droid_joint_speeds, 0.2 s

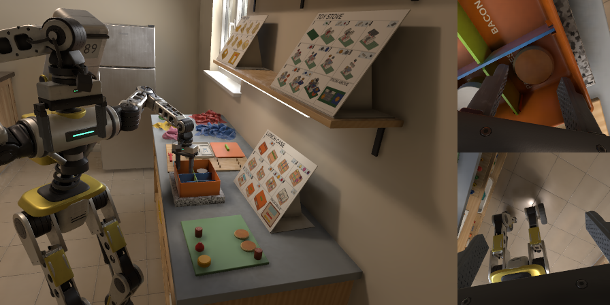R joints 153 27 -129 74 141 -104 34, 422 -198 452, 0 0 -100, 0 -100 0, 110. L joints 82 131 -101 136 -99 75 -74, 150 452 73, 0 0 -100, -98 -18 0, 56. Torso joints 388. Base. Camera 1041 -544 697, -51 78 -37, 82 57 7

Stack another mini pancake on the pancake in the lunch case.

[0.00, 0.00, 0.00, 0.01, 0.00, 0.01, 0.00, 0.00, -0.02, 0.06, 0.78, 0.10, 0.56, 0.51, 0.00, 0.49, 0.004, 0.000, 0.000, 0.00]
